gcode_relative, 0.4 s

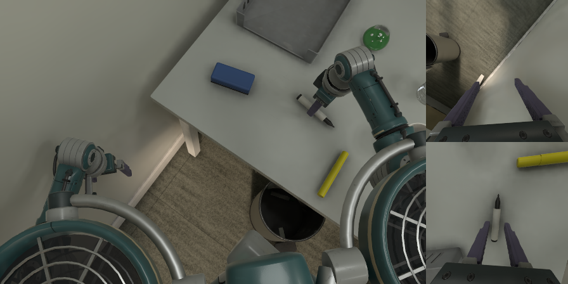R 474 -260 788, 3 1 -100, -57 82 0, 33. L 397 295 733, 0 0 -100, 0 100 0, 80. Camera 189 60 1605, 28 -5 -96, -17 -99 0

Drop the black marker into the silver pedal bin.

T1 G91 G1 X-0.2 Y0.0 Z-4.1 A0.1 B0.2 C0.0 S32.7
